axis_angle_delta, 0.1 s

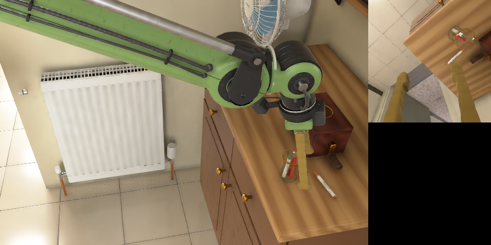R 826 608 175, 23 17 -96, -32 94 9, 80. Camera 917 7 784, -41 62 -66, 83 56 0

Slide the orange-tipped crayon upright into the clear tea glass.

position: 1.7 4.0 -3.1; rotation: -0.25 -0.35 -0.90 6.1
